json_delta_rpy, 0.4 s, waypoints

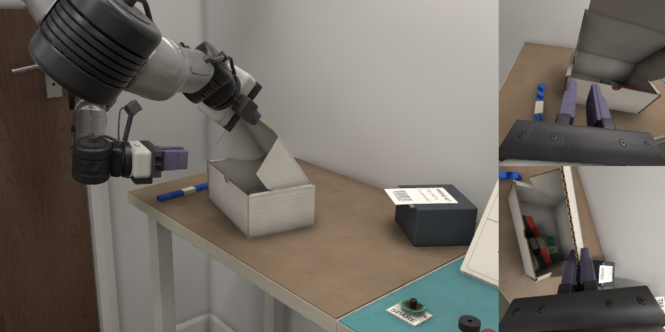R 383 -30 226, 34 76 -55, 55 31 77, 2. L 235 52 110, 86 50 -11, 51 -86 4, 18. Base. Camera 497 -1054 480, -10 94 -32, 99 11 0

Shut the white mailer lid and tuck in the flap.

{"right": {"position": {"x": 0.2, "y": 0.6, "z": -1.8}, "rotation": {"roll": 2.8, "pitch": -4.1, "yaw": -0.1}, "grip": 0.00}, "left": {"position": {"x": 20.2, "y": 24.0, "z": 1.7}, "rotation": {"roll": 1.7, "pitch": 0.1, "yaw": -1.0}, "grip": 0.22}}
